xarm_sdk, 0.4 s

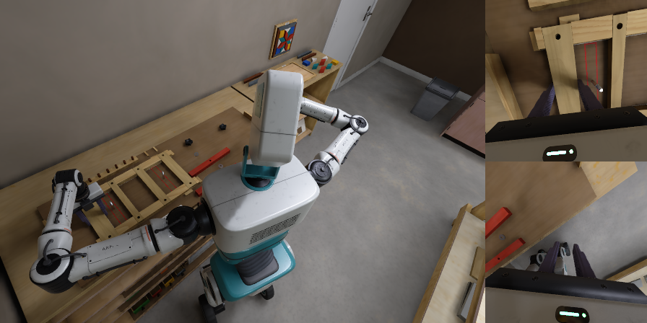R 358 -300 156, 0 0 -100, -43 -90 0, 35. L 359 520 35, 0 0 -100, 31 -95 0, 57. Base. Camera -275 293 984, 54 -36 -76, -45 -89 11
right.set_servo_cartesian([358.5, -299.9, 156.0, -179.9, -0.1, -25.2])
right.set_gripper_position(235)
left.set_servo_cartesian([358.5, 520.2, 34.8, -180.0, -0.2, 18.1])
left.set_gripper_position(376)
base.move(0.0, 0.0, 0.0)

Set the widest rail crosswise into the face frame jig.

left.set_servo_cartesian([358.5, 520.2, 35.3, -180.0, -0.3, 18.2])
left.set_gripper_position(476)
base.move(0.0, -0.1, 0.0)
